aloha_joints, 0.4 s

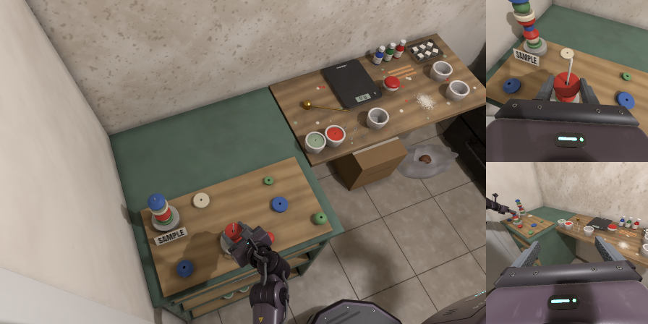R joints 57 127 -111 109 36 56 -101, 313 -479 1127, 79 58 -22, 60 -80 2, 110. L joints -2 61 -23 115 -5 -51 -106, 549 338 983, 78 19 -59, 23 -97 0, 49. Torso joints 826. Base. Camera 245 452 2033, 42 -20 -88, -42 -91 0
[-0.043, 1.066, -0.400, 2.012, -0.086, -0.887, -1.847, 0.45, 0.994, 2.225, -1.940, 1.901, 0.629, 0.980, -1.771, 1.00, 0.826, 0.000, 0.000, 0.000]

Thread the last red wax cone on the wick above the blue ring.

[-0.041, 1.063, -0.409, 2.005, -0.074, -0.883, -1.856, 0.68, 0.995, 2.225, -1.941, 1.901, 0.629, 0.980, -1.771, 1.00, 0.826, 0.000, 0.000, 0.000]
